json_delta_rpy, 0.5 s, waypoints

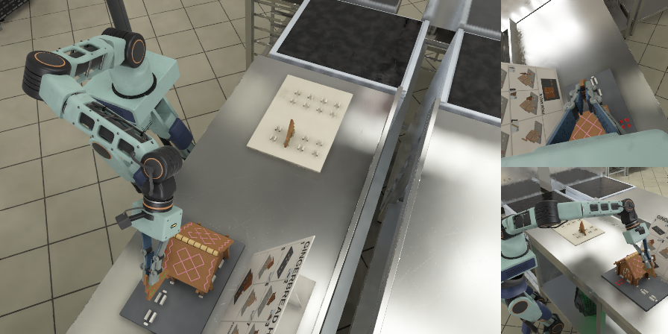R 457 -546 194, 7 -57 -82, -99 8 -15, 7. Base. Camera 804 -742 1092, -24 52 -82, 91 42 0

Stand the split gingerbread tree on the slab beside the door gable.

{"arm": {"position": {"x": -3.3, "y": -27.0, "z": -76.1}, "rotation": {"roll": -0.5, "pitch": 8.5, "yaw": 4.7}, "grip": 0.00}, "base": {"forward": -0.2, "left": -0.2, "turn_left": 0.0}}
